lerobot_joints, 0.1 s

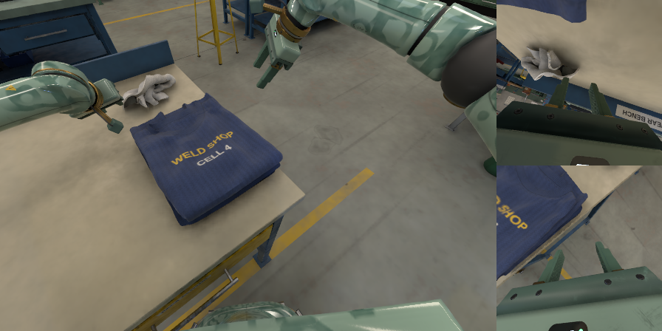R joints 104 23 -84 63 124 -82 -33, 682 -89 975, 23 43 -87, 97 2 26, 60. L joints 95 52 -92 93 61 -71 -76, 688 336 900, 70 17 -69, -39 91 -17, 39. Torso joints 237. Base. Head -6 54. Camera 183 -7 1261, 58 -6 -81, -10 -100 0
{"right_j1.pos": 103.8, "right_j2.pos": 23.3, "right_j3.pos": -83.9, "right_j4.pos": 62.8, "right_j5.pos": 123.5, "right_j6.pos": -82.5, "right_j7.pos": -32.6, "right_grip.pos": 55, "left_j1.pos": 95.2, "left_j2.pos": 51.8, "left_j3.pos": -92.4, "left_j4.pos": 93.4, "left_j5.pos": 61.2, "left_j6.pos": -71.0, "left_j7.pos": -76.2, "left_grip.pos": 35, "t1.pos": 237.1, "forward.pos": 0.0, "left.pos": 0.0, "turn_left.pos": 0.0, "pan.pos": -5.7, "tilt.pos": 54.4}

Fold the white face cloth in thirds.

{"right_j1.pos": 103.9, "right_j2.pos": 23.3, "right_j3.pos": -83.9, "right_j4.pos": 62.9, "right_j5.pos": 123.6, "right_j6.pos": -82.5, "right_j7.pos": -32.6, "right_grip.pos": 55, "left_j1.pos": 93.8, "left_j2.pos": 51.5, "left_j3.pos": -93.7, "left_j4.pos": 91.4, "left_j5.pos": 55.3, "left_j6.pos": -65.7, "left_j7.pos": -82.9, "left_grip.pos": 35, "t1.pos": 237.1, "forward.pos": 0.0, "left.pos": 0.1, "turn_left.pos": 0.0, "pan.pos": -5.6, "tilt.pos": 54.3}
